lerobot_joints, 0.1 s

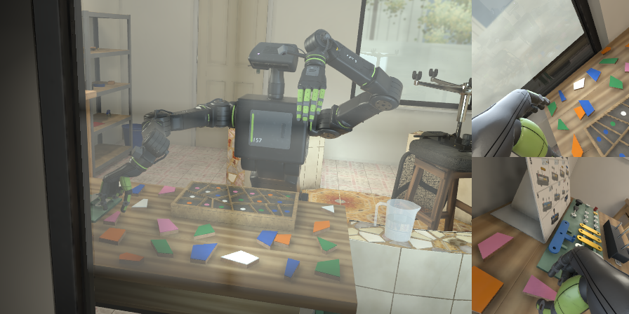R joints 88 32 -86 59 -133 93 -66, 668 -352 42, 26 2 -97, 11 -99 1, 24, tips 15 19 125, 15 74 125, 6 43 74, -10 40 66, -22 39 60. L joints 125 36 -81 90 89 -98 53, 489 157 335, 0 0 -100, -100 0 0, 96, tips 15 12 123, 21 -106 124, 4 -106 125, -13 -107 122, -28 -104 102. Torso joints 320. Base. Camera 1760 270 559, -93 -23 -28, -25 97 5
{"right_j1.pos": 88.2, "right_j2.pos": 31.8, "right_j3.pos": -86.1, "right_j4.pos": 59.0, "right_j5.pos": -132.8, "right_j6.pos": 92.7, "right_j7.pos": -65.6, "right_grip.pos": 25, "right_thumb_x.pos": 14.9, "right_thumb_y.pos": 19.4, "right_thumb_z.pos": 124.5, "right_index_x.pos": 14.9, "right_index_y.pos": 73.8, "right_index_z.pos": 125.5, "right_middle_x.pos": 6.0, "right_middle_y.pos": 43.4, "right_middle_z.pos": 74.5, "right_ring_x.pos": -10.1, "right_ring_y.pos": 40.1, "right_ring_z.pos": 66.1, "right_little_x.pos": -21.6, "right_little_y.pos": 39.1, "right_little_z.pos": 59.8, "left_j1.pos": 125.4, "left_j2.pos": 36.5, "left_j3.pos": -80.8, "left_j4.pos": 89.8, "left_j5.pos": 88.7, "left_j6.pos": -98.2, "left_j7.pos": 53.2, "left_grip.pos": 100, "left_thumb_x.pos": 15.1, "left_thumb_y.pos": 12.0, "left_thumb_z.pos": 123.1, "left_index_x.pos": 21.1, "left_index_y.pos": -105.6, "left_index_z.pos": 124.2, "left_middle_x.pos": 4.0, "left_middle_y.pos": -106.2, "left_middle_z.pos": 125.3, "left_ring_x.pos": -12.5, "left_ring_y.pos": -106.9, "left_ring_z.pos": 121.5, "left_little_x.pos": -28.1, "left_little_y.pos": -104.4, "left_little_z.pos": 102.2, "t1.pos": 319.6, "forward.pos": 0.0, "left.pos": 0.0, "turn_left.pos": 0.0}

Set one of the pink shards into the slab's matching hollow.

{"right_j1.pos": 87.2, "right_j2.pos": 31.5, "right_j3.pos": -86.3, "right_j4.pos": 58.1, "right_j5.pos": -133.1, "right_j6.pos": 91.5, "right_j7.pos": -65.4, "right_grip.pos": 25, "right_thumb_x.pos": 15.3, "right_thumb_y.pos": 20.4, "right_thumb_z.pos": 124.0, "right_index_x.pos": 14.6, "right_index_y.pos": 74.0, "right_index_z.pos": 125.5, "right_middle_x.pos": 5.9, "right_middle_y.pos": 43.4, "right_middle_z.pos": 75.0, "right_ring_x.pos": -10.2, "right_ring_y.pos": 40.0, "right_ring_z.pos": 66.7, "right_little_x.pos": -21.4, "right_little_y.pos": 39.1, "right_little_z.pos": 59.7, "left_j1.pos": 125.4, "left_j2.pos": 36.5, "left_j3.pos": -80.8, "left_j4.pos": 89.8, "left_j5.pos": 88.7, "left_j6.pos": -98.2, "left_j7.pos": 53.2, "left_grip.pos": 100, "left_thumb_x.pos": 15.1, "left_thumb_y.pos": 12.0, "left_thumb_z.pos": 123.1, "left_index_x.pos": 21.1, "left_index_y.pos": -105.6, "left_index_z.pos": 124.2, "left_middle_x.pos": 4.0, "left_middle_y.pos": -106.2, "left_middle_z.pos": 125.3, "left_ring_x.pos": -12.5, "left_ring_y.pos": -106.9, "left_ring_z.pos": 121.5, "left_little_x.pos": -28.1, "left_little_y.pos": -104.4, "left_little_z.pos": 102.2, "t1.pos": 319.6, "forward.pos": 0.0, "left.pos": 0.0, "turn_left.pos": 0.0}
